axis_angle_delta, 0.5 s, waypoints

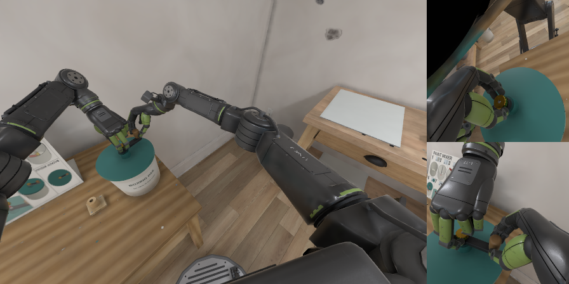R 591 157 233, -30 45 -84, 68 72 14, 15, tips 15 32 124, 24 63 125, 6 61 124, -10 43 56, -22 41 51. L 541 215 229, 0 -1 -100, 72 70 0, 22, tips 16 -29 124, 24 -66 125, 6 -67 125, -10 -42 56, -22 -41 51. Base. Camera 104 -19 620, 68 -18 -72, -25 -97 0

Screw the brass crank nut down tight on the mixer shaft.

right position: 0.0 0.1 0.0; rotation: 0.55 0.49 0.68 0.1; gripper: 0.0; thumb: 0.3 2.9 -1.3; index: -0.3 -1.7 -0.7; middle: -0.1 -1.3 -0.6; ring: 0.0 0.0 0.0; little: 0.1 0.0 0.1
left position: -0.2 0.0 0.0; rotation: 0.00 0.00 1.00 59.4; gripper: 3.6; thumb: 0.0 0.8 0.0; index: -0.1 -0.6 0.0; middle: 0.0 -0.5 0.0; ring: 0.0 0.1 0.7; little: 0.1 0.2 0.6
base: 0.0 0.0 0.0
